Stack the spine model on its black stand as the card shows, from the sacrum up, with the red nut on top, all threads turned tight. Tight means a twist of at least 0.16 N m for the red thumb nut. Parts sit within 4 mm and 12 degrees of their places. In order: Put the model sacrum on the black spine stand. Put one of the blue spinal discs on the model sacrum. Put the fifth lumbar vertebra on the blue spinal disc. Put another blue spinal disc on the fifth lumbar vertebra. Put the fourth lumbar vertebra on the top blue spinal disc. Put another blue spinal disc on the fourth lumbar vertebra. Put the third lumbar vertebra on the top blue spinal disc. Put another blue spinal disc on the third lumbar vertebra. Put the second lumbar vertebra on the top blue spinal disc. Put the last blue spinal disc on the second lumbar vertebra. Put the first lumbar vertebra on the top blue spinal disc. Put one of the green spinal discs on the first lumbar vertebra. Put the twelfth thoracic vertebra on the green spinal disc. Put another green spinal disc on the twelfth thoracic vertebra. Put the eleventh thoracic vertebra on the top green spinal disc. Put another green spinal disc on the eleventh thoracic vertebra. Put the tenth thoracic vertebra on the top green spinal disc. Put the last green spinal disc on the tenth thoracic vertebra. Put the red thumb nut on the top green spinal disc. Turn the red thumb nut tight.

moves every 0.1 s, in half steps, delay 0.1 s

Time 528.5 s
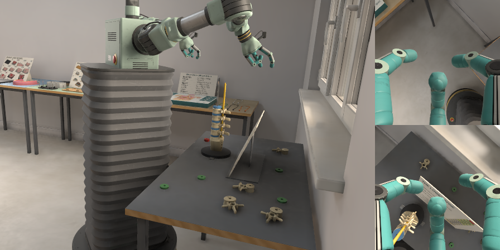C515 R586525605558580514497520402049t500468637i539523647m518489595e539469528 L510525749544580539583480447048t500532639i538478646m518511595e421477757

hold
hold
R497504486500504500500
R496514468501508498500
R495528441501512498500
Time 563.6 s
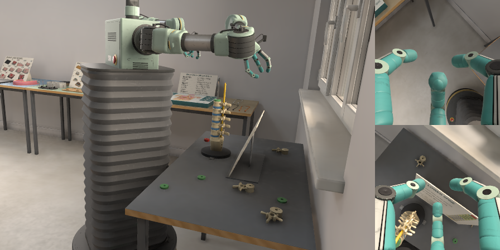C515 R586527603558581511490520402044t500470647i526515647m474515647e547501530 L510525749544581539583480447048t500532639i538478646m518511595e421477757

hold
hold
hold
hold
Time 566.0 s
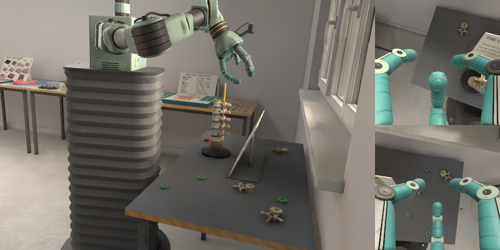C515 R547525500556580479443519420044t500470647i526515647m474515647e475501459 L564525662559581508540479411048t500532639i538478646m518511595e491477718

B498479432
B498476425
B498476421
B498476421
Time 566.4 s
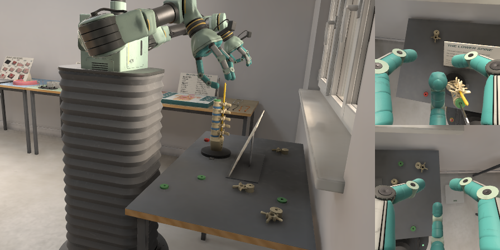C515 R525525467551580470429520433044t500470647i526515647m474515647e448501444 L572525623559580497522480405048t500532639i538478646m518511595e511477696

B498478424
B498479432
B498482442
B499486454
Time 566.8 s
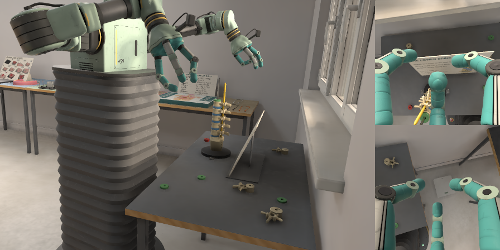C515 R496525441544580460417520448044t500470647i526515647m474515647e415501433 L573525585558580485503480402048t500532639i538478646m518511595e528477667

B499491468
B500495484
B501497490
B503496483
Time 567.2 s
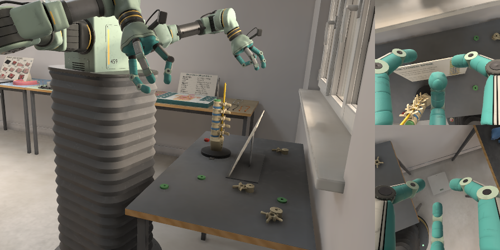C515 R483525433541580457413520455044t500470647i526515647m474515647e399501431 L571524569556580481495480402048t500532639i538478646m518511595e534477652

B504492467
B506487453
B508483440
B509480430
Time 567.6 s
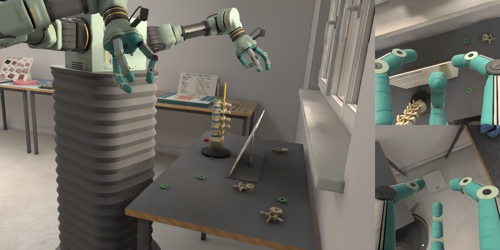C515 R469525424536580452409519464044t500470647i526515647m474515647e387501429 L571525552554580475485479403048t500532639i538478646m518511595e540477639

B510478423
B510478421
B510479422
B509480426
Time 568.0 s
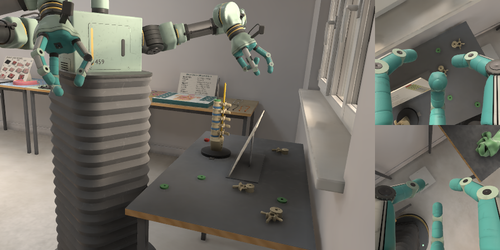C515 R434525406525580446403520484044t500470647i526515647m474515647e357501429 L560525509547580464465480408048t500532639i538478646m518511595e549477604

B508481433
B507484444
B506488457
B504493472
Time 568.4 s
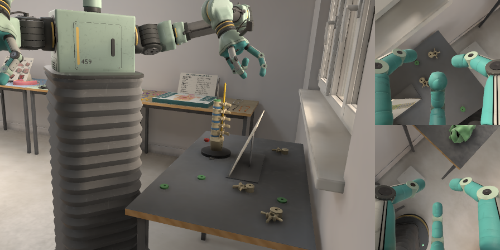C515 R402525398516580443402520501044t500470647i526515647m474515647e329500435 L545525477541580457449480416048t500532639i538478646m518511595e551477570

B502497487
hold
hold
hold
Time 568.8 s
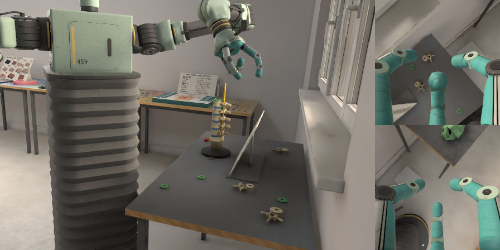C515 R396525397514580442402520504044t500470647i526515647m474515647e322500438 L542525472539580455447480418048t500532639i538478646m518511595e550477561

hold
hold
hold
hold
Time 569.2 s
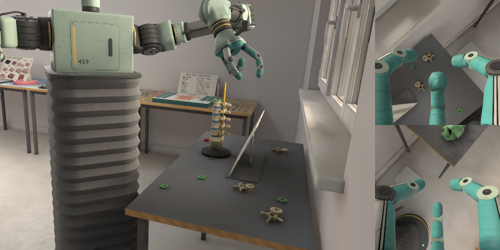C515 R397525397513580442402520504044t500470647i526515647m474515647e322501438 L542525471539580455446480418048t500532639i538478646m518511595e550477561

hold
hold
L506518502500490500500
L508540501502480501500
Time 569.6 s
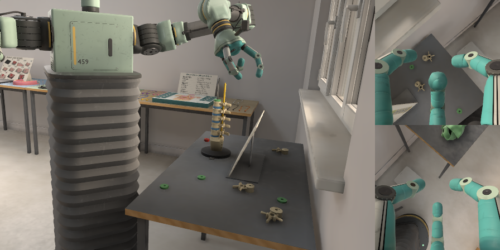C515 R397525397514580442402520504044t500470647i526515647m474515647e322501438 L542525472539580455447480418048t500532639i538478646m518511595e550477561

L515572500504466502500
L520592498506456502500
L525612498505442504500
L529622499507434505500
